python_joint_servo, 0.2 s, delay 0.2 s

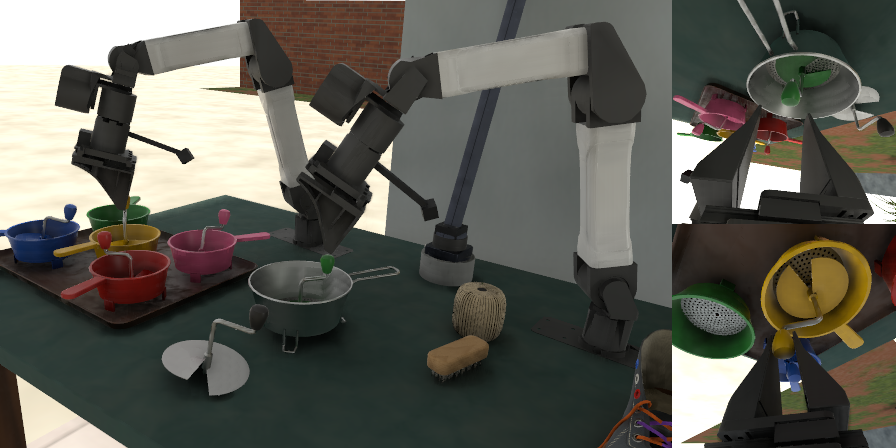R joints -26 16 87 62 91 5, 391 -462 113, 23 -13 -97, 52 85 1, 19. L joints 54 11 92 46 88 -4, 301 -33 135, 27 -43 -86, 85 53 0, 46. Camera 881 437 402, -74 -60 -31, -64 76 6
right.servo_j([-0.460, 0.288, 1.516, 1.074, 1.583, 0.086])
right.gripper.move(0.019)
left.servo_j([0.934, 0.198, 1.598, 0.810, 1.532, -0.069])
left.gripper.move(0.046)

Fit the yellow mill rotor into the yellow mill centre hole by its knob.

right.servo_j([-0.461, 0.286, 1.562, 1.030, 1.583, 0.086])
right.gripper.move(0.009)
